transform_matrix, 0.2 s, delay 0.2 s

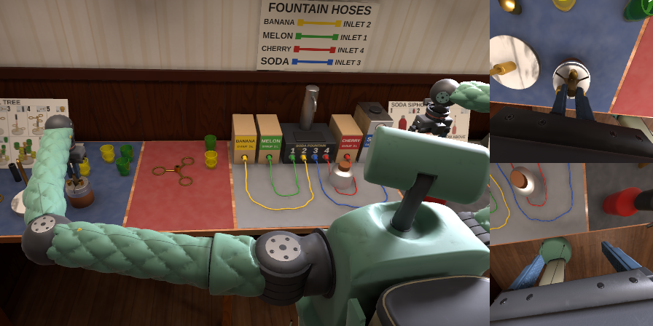R 510 -387 338, 0 0 -100, 0 -100 0, 110. L 725 851 143, 0 0 -100, -19 -98 0, 16. Base. Camera -377 442 1020, 77 -17 -61, -17 -98 5
right matrix: 1.000 0.000 -0.002 0.510 0.000 -1.000 0.000 -0.387 -0.002 0.000 -1.000 0.338; gripper: 0.110
left matrix: 0.982 -0.189 -0.003 0.725 -0.189 -0.982 0.001 0.851 -0.003 0.000 -1.000 0.143; gripper: 0.016
base: 0.000 0.000 0.000

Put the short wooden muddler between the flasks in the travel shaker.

right matrix: 1.000 0.000 -0.002 0.510 0.000 -1.000 0.001 -0.388 -0.002 -0.001 -1.000 0.338
left matrix: 0.982 -0.190 -0.002 0.725 -0.190 -0.982 0.001 0.851 -0.002 -0.001 -1.000 0.139; gripper: 0.056
